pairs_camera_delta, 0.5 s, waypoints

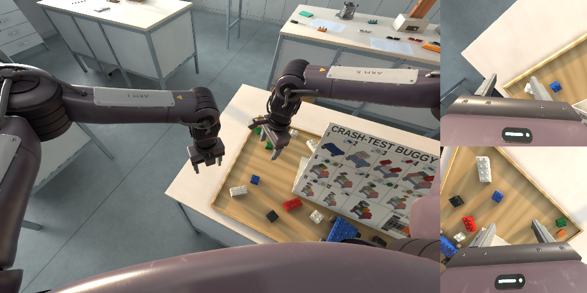R 178 4 651, 0 59 81, -29 -78 56, 79. L -44 71 639, 0 59 81, 93 -31 22, 74. Base. Head -8 54. Camera 687, 0 -59 -81

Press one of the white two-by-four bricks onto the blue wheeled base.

R: position x=+14 y=-106 z=+42 rotation rx=+0.0 ry=-0.5 rz=-0.8 | L: position x=+0 y=+0 z=+1 | base forward=+0 left=+0 turn_left=+0.0 | head pan=+0.1 tilt=+0.0
